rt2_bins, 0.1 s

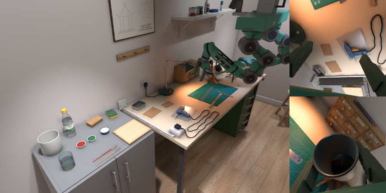R 332 -41 926, 85 29 -43, 52 -45 73, 67. L 273 407 1020, 22 14 -97, -84 53 -11, 104. Base. Camera -446 1691 1636, 64 -60 -48, -70 -71 -5

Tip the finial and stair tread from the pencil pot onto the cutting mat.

0 120 135 119 116 122 141 105 128 128 128 128 128 128 0 128 128 128
